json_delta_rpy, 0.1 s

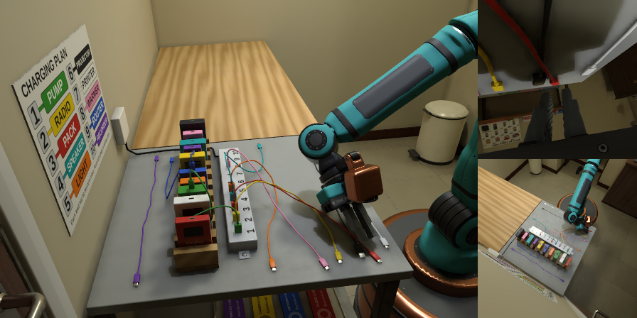R 470 220 838, -29 76 -59, -94 -35 0, 13. Base. Camera 774 774 1399, -6 -85 -53, -99 10 -4

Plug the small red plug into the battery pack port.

{"arm": {"position": {"x": -0.9, "y": 0.6, "z": -4.6}}}
